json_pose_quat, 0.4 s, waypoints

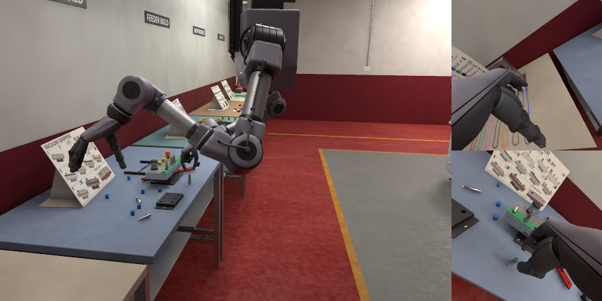R 266 -418 90, 0 0 -100, 97 -26 0, 13, tips 15 27 125, 22 66 126, 5 43 74, -11 40 66, -27 38 59. L 498 375 336, 0 0 -100, -100 0 0, 96, tips 15 12 123, 26 -105 124, 5 -106 125, -16 -106 122, -40 -102 103. Base. Camera 260 1352 615, -9 -97 -24, -100 9 1
{"right": {"position": [0.266, -0.418, 0.090], "rotation": [0.001, 0.794, 0.608, -0.001], "gripper": 0.013, "thumb": [0.015, 0.027, 0.125], "index": [0.022, 0.066, 0.126], "middle": [0.005, 0.043, 0.074], "ring": [-0.011, 0.040, 0.066], "little": [-0.027, 0.038, 0.059]}, "left": {"position": [0.498, 0.375, 0.336], "rotation": [0.000, 0.707, -0.707, 0.000], "gripper": 0.096, "thumb": [0.015, 0.012, 0.123], "index": [0.026, -0.105, 0.124], "middle": [0.005, -0.106, 0.125], "ring": [-0.016, -0.106, 0.122], "little": [-0.040, -0.102, 0.103]}, "base": [0.000, 0.000, 0.000]}

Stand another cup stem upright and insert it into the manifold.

{"right": {"position": [0.267, -0.418, 0.058], "gripper": 0.012, "thumb": [0.015, 0.026, 0.125], "ring": [-0.011, 0.040, 0.065]}}
